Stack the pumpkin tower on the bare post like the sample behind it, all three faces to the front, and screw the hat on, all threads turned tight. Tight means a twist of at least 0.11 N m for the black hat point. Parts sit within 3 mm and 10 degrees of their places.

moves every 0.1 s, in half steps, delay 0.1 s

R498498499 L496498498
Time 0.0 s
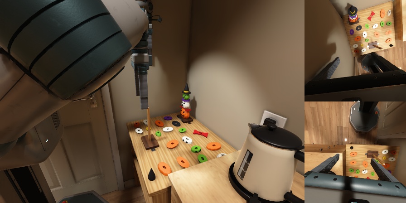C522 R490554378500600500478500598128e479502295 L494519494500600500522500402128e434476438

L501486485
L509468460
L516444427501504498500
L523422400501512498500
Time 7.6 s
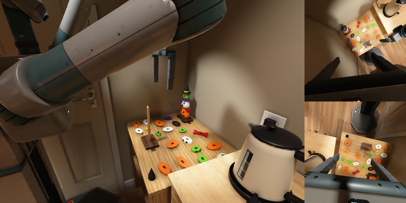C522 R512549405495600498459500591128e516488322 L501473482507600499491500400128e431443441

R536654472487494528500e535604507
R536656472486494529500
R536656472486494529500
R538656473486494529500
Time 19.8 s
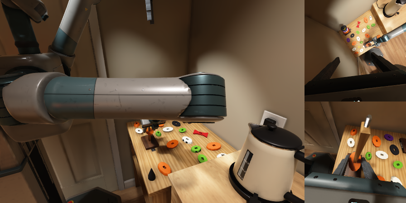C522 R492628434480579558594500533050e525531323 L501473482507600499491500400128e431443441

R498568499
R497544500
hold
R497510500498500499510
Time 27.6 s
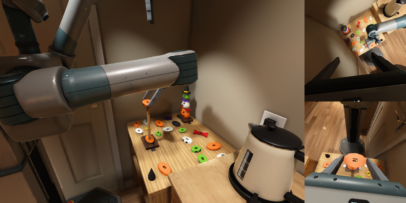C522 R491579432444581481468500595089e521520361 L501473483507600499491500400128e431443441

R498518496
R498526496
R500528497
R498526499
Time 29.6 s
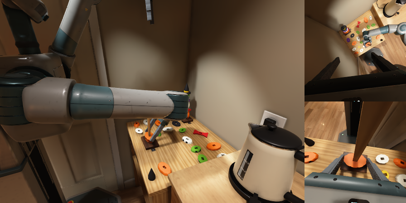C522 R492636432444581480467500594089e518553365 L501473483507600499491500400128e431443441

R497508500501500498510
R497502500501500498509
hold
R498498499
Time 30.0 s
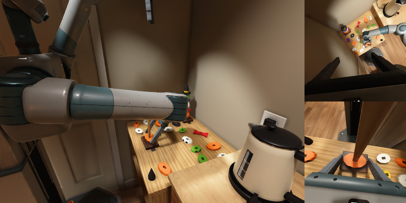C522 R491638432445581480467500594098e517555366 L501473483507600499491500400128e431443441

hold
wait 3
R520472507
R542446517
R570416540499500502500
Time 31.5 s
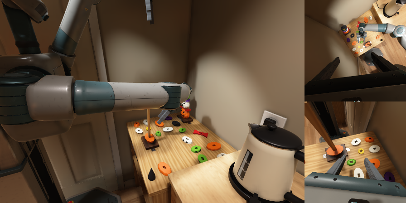C522 R509623461442581511520501598073e514549378 L501473483507600499491500400128e431443441

R508528609503610500500e517510460
R506538608503608500500
R502550600503602500500
R496564585503582500500
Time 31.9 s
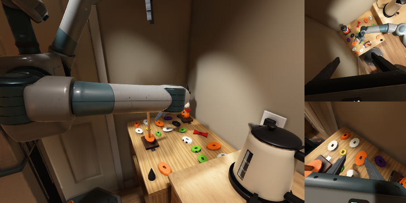C522 R511628478458582540570501572073e516549372 L501473483507600499491500400128e431443441

R491568566503558500500
R490554543503534500500
hold
hold
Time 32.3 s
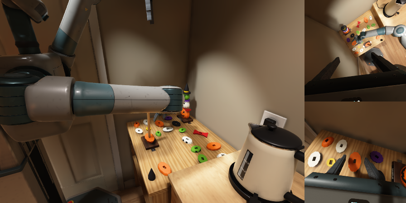C522 R510638488473581551588500547073e515551374 L501473483507600499491500400128e431443441

hold
hold
hold
R497514498
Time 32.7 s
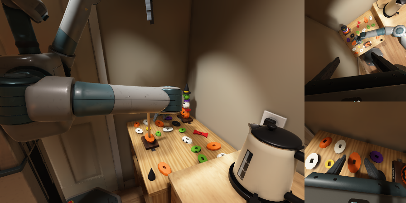C522 R510639489474581552589500545073e514552375 L501473483507600499491500400128e431443441

R497528498
R497536498
R497536498
R497528498
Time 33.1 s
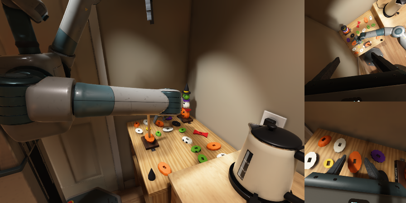C522 R510643489474581552589500545073e514555375 L501473483507600499491500400128e431443441

R498520499
hold
R498504499
hold
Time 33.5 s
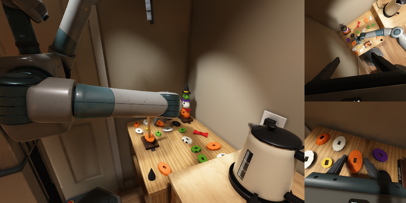C522 R510646489474581552589500545073e513558376 L501473483507600499491500400128e431443441

R498498499500500500479
hold
hold
hold
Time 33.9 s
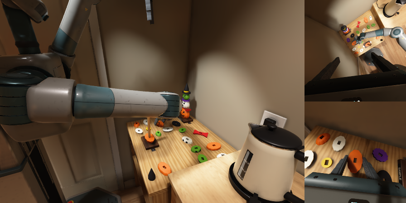C522 R510646489473581552589500545058e513558376 L501473483507600499491500400128e431443441

hold
hold
hold
hold
R498496496
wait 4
R497468498
R496438495
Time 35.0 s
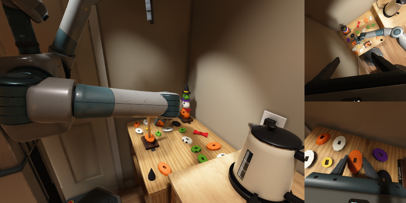C522 R510646488473581552589500545058e513558376 L501473483507600499491500400128e431443441

R495398484
R490372473e533402467
R487356458
R484352445
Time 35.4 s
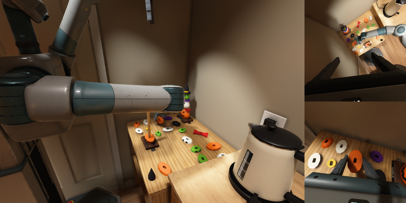C522 R509634487474581553589499545058e516548372 L501473483507600499491500400128e431443441

R480354430499500502500
R477358420499502502500
R475362414499504502500
R473366407499508502500
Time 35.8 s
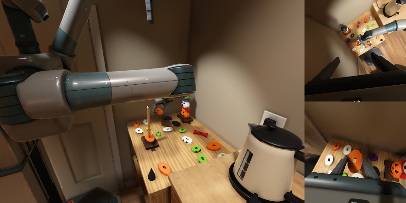C522 R507612477474581553590499545058e522529361 L501473483507600499491500400128e431443441

R469370401499510502500e502384401
R468374396499512502500e494384395
R463384389500512500500e487392388
R461398383500512500500
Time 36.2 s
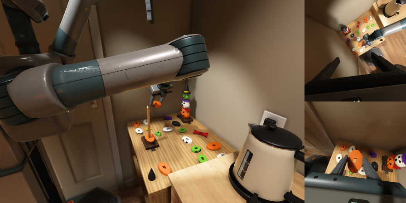C522 R503591463477581554592500540058e522510346 L501473482507600499491500400128e431443441

R453426379500510500500
R451456383499508502500
R452482398
R459500419
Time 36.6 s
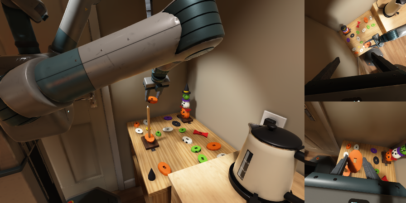C522 R497578445481581556594499534058e519496327 L501473482507600499491500400128e431443441

R471504448
R484504475
hold
hold
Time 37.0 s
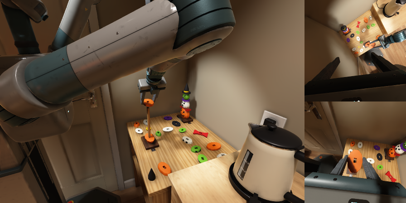C522 R492578434481581556594500533058e518494319 L501473482507600499491500400128e431443441

hold
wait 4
R496500502
hold
hold
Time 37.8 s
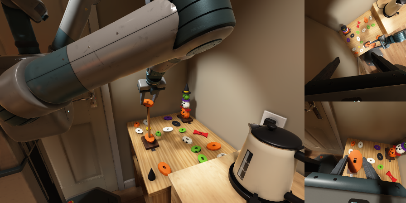C522 R492579434481581555594500533058e518494318 L501473482507600499491500400128e431443441

hold
R497508500e501500506
R497518500e503504510
R497526500e504508511
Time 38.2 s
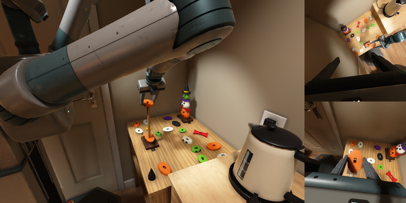C522 R492579434480581555594500533058e518494319 L501473482507600499491500400128e431443441

R496526502e506512512
R497526500e506514512
R497524500e506514509
R497528500e507518510
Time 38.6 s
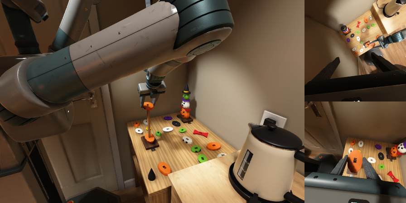C522 R492584434480581555594500533058e518494320 L501473482507600499491500400128e431443441

R497538500e509522512
R497558500500502500500e513532520
R497582500e517544528
R497606500e521564531
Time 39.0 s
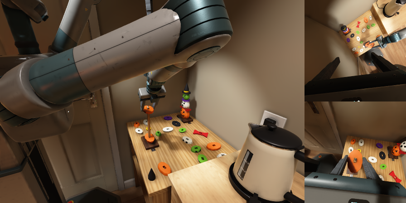C522 R492590434481581555594500533058e519497322 L501473482507600499491500400128e431443441

R497626500e529602522
R497636500e528622519
R497640500e525630514
R497632500e517618518
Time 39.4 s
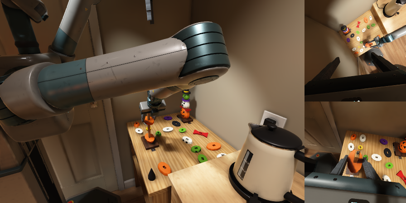C522 R492610434480581555594500533058e523509326 L501473482507600499491500400128e431443441

R497622500e512604514
R497602500
R497582500
R497560500
